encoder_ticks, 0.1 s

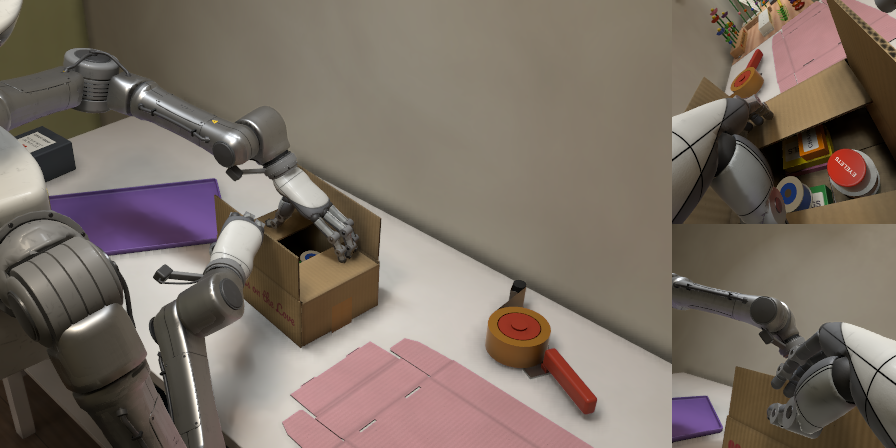R joints 7 29 -50 138 -15 -38 63, 457 17 187, 37 72 -59, 73 17 66, 16, tips 16 34 134, 25 67 136, 6 67 135, -11 68 132. L joints 68 45 -75 105 76 -46 1, 626 24 96, 1 1 -100, -29 96 0, 104, tips 6 39 115, 25 -138 115, 7 -140 114, -11 -140 111. Torso joints 726. Base. Camera -207 -1058 1046, 54 64 -55, 77 -64 1
2125,2374,1475,3613,1880,1611,2768,16,16,34,134,25,67,136,6,67,135,-11,68,132,2821,2559,1194,3244,2911,1530,2058,104,6,39,115,25,-138,115,7,-140,114,-11,-140,111,726,0,0,2048

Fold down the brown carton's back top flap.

2155,2378,1491,3592,1914,1610,2777,16,15,35,134,25,67,136,6,66,135,-12,68,131,2818,2557,1192,3241,2911,1530,2060,103,5,35,118,25,-137,116,7,-138,116,-11,-140,111,725,0,0,2048
